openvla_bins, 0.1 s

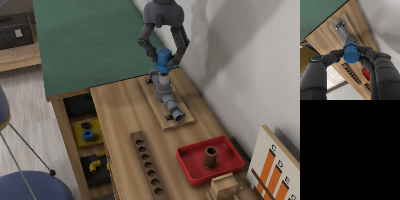R 40 -125 923, 3 75 66, 95 18 -25, 30, tips 0 -26 176, 15 27 178, -15 26 178. Camera 1466, -3 -75 -66

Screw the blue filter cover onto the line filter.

128 129 129 128 124 124 25 128 128 128 128 127 127 128 127 128
